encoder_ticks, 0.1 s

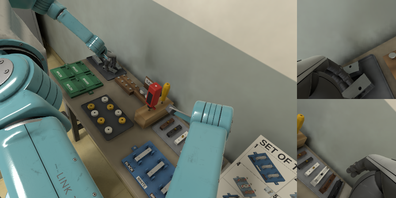R joints 118 100 -113 124 69 -57 29, 405 -441 264, 0 0 -100, 100 0 0, 96, tips 15 -12 123, 21 106 124, 4 106 125. L joints 75 36 -109 85 29 -58 102, 549 236 25, 0 -1 -100, -93 -36 0, 25, tips 15 -26 125, 24 -65 126, 7 -66 125. Torso joints 338. Base. Camera 42 -502 706, 56 44 -71, 73 -66 17
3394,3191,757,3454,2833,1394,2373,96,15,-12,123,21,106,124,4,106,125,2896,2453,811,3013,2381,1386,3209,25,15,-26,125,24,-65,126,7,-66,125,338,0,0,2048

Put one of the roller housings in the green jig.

3394,3191,757,3454,2833,1394,2374,96,15,-12,123,21,106,124,4,106,125,2896,2453,811,3013,2381,1386,3209,9,15,-26,124,24,-64,126,7,-61,125,338,0,0,2048
